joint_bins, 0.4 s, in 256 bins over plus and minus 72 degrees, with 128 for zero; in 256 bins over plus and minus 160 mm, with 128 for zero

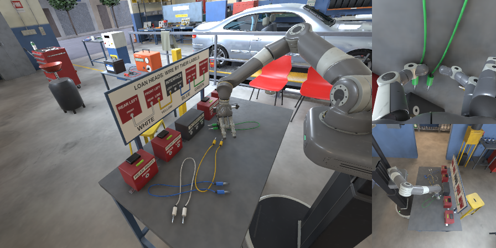R joints 63 71 56 103 -86 61 -120, 555 -163 10, -1 9 -100, -63 77 8, 24, tips 0 -25 158, 30 123 159, 0 22 160, -30 123 159. Torso joints 866. Base. Camera 286 685 679, 44 -69 -58, -87 -49 -8

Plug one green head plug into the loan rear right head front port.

125 130 127 125 128 128 128 40 128 128 128 128 128 128 128 128 128 128 128 128 128 128 128 128
